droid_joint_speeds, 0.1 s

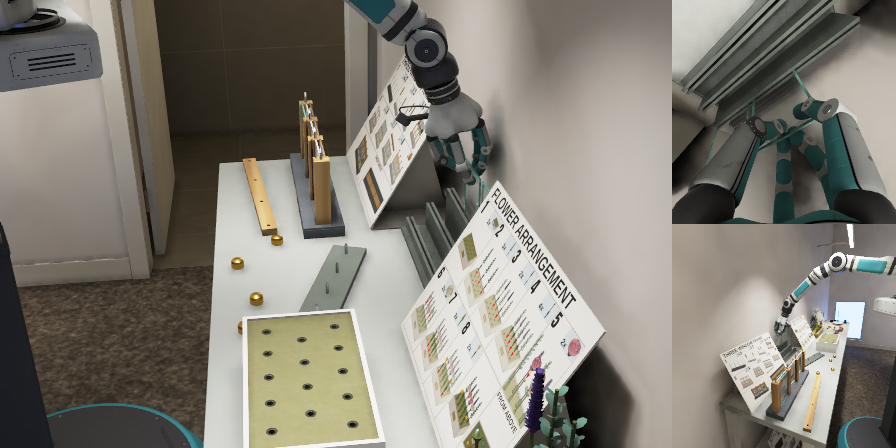R joints 27 69 62 6 28 -11, 746 -343 206, 34 -13 -93, 87 -33 36, 5, tips 0 -8 146, 30 -10 147, 7 10 147, -7 10 147, -30 -10 147. Torso joints 882. Base. Camera -77 -1439 784, 40 80 -45, 89 -45 -2

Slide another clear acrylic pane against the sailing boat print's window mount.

[0.00, -0.01, 0.03, 0.01, -0.02, -0.01, 1.00, 0.000, 0.049, -0.029, 0.000, 0.000, 0.000, 0.000, 0.000, 0.000, 0.000, 0.000, 0.000, 0.000, 0.000, 0.000, 0.000, 0.000, 0.000, 0.00]
